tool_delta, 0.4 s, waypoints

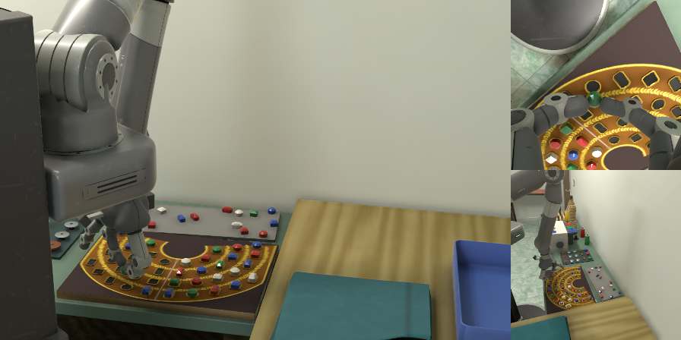R -246 827 1513, -3 100 5, -60 -6 79, 12, tips 0 -21 158, 30 118 162, 0 15 160, -30 118 162. Base. Camera 892, 1 37 93, 100 -2 0

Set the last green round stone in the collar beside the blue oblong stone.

R499500520500500500497t500501499i500500500m500498499r500500500 B500500500
